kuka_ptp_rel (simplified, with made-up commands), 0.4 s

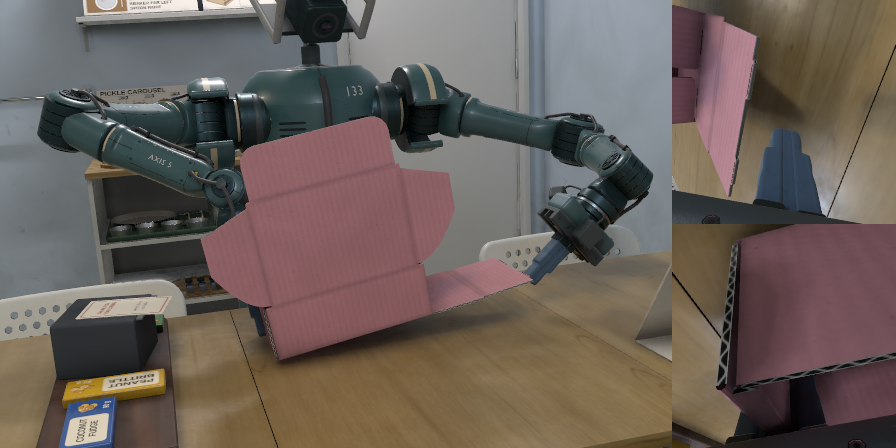R joints 103 48 -120 109 63 -48 78, 532 -190 37, 50 14 -86, 1 99 16, 9. L joints 67 53 -71 75 124 -73 11, 526 223 57, 0 -75 -66, 0 66 -75, 0. Torso joints 263. Base. Camera 1561 -309 398, -95 21 -21, 23 97 -6

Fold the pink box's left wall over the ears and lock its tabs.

R: PTP_REL {A1 -0.01, A2 -0.89, A3 -0.13, A4 -0.03, A5 -0.85, A6 -1.22, A7 0.78}
R: GRIP(0.0)
L: PTP_REL {A1 0.36, A2 -5.46, A3 -3.08, A4 -0.01, A5 -2.10, A6 4.36, A7 2.71}
L: GRIP(15.0)
SET_torso({t1 1.4})
